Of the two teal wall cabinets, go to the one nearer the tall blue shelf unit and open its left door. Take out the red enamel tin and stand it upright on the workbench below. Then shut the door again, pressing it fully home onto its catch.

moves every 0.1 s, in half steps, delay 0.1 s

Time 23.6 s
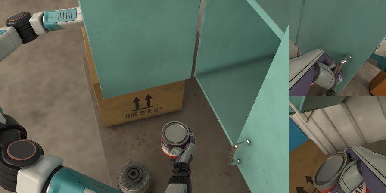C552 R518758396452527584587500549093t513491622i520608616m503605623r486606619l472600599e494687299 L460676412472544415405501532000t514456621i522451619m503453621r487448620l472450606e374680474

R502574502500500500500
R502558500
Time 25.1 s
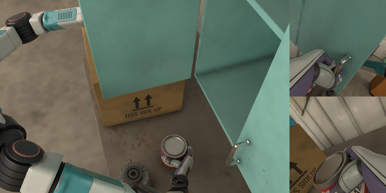C552 R519785397453526584587498550093t517491622i521607616m505604623r488605619l472600599e490708316 L460676412472544415405501532000t514455621i522451619m503453621r487448620l472450606e374680474

L504500501i497521488
hold
Rt496537499i499482504m500481501r500486503 L502500500500500500500
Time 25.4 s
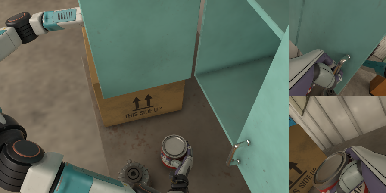C552 R519785397453526584587498550093t517491622i521607616m505604623r488605619l472600599e490708316 L460676412472544415405501532000t514455621i522451619m503453621r487448620l472450606e374680474

Lt511464476
Lt510465476
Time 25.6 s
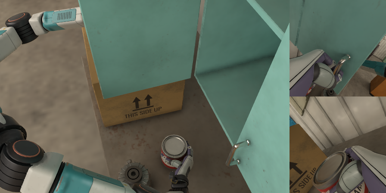C552 R519785397453526584587498550093t517490622i521607616m505604623r488605619l472600599e490708316 L460676412472544415405502532000t514454621i522450619m503453621r487448620l472450606e374680474

Rt495538499 Lt510466476
R498512498t496527501i499487504m500487502r500491503 Lt507475485i499514493m501505497r501506498
R498508498t499508501i500496501m500496500r500497501 Lt501494496i501502498m500501499r500502499
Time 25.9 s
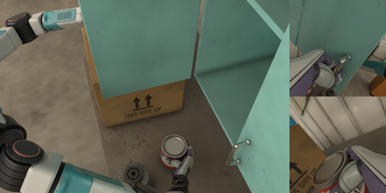C552 R519785397453526584587498550093t517490622i522607616m505604623r488605619l472600599e490708316 L460676412472545415405502532000t514454621i521450619m503453621r487448620l472450606e373680475

R498506498497498504500t500499500i500501500m500501500r500501500 Lt499503499i502497500m499499500r500499500
R499502496l500501499 Lt499503499i503498500m499498500l500499500
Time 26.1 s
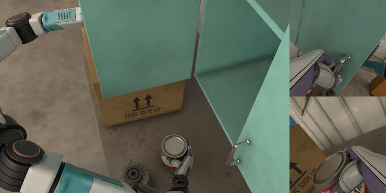C552 R519785397452526584587498550093t517490622i522608616m505605623r488606619l472600599e490708316 L460676412472544415405502532000t514456621i521448620m503452621r487448620l472450606e374680475

R498498498t500500499i499500499m500501499l500502499 Lt498503500i501497501m499498500r500498500l500498500
Rt500501499i499500499r500501500 Lt498503500i501498501m499497500r500498500
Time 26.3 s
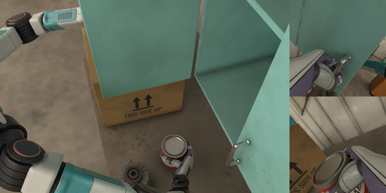C552 R519785397452526584587499550093t518487622i522609615m505606623r488607619l471600599e490708316 L460677412472544415405501532000t514458620i523447620m502452621r487447620l472450606e374680475

R498496498t500498498i500503497m500503497r500503498l500504498 Lt498504500i500497501m499496500r500496500l500496501
Rt499492496i500509494m499509495r500508495l500508495 Lt499508501i500493502m499492501r500494500l500492501
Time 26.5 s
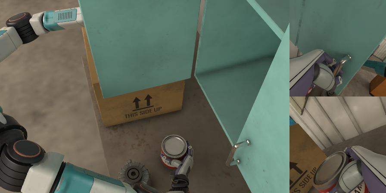C552 R519785397452526584587500550093t518488621i521609615m505606622r488608619l471602598e490707315 L460676412472544415405501532000t513459620i523445620m502450621r487445620l472448607e374680474

R501498496t498487494i500513492m499512493r500511493l500512491 L500498500t500511501i500490502m499489501r500491500l500487501
R502498492t500490495r500506496l500509493 L505496507t501512501i499489502m500486502l500488501
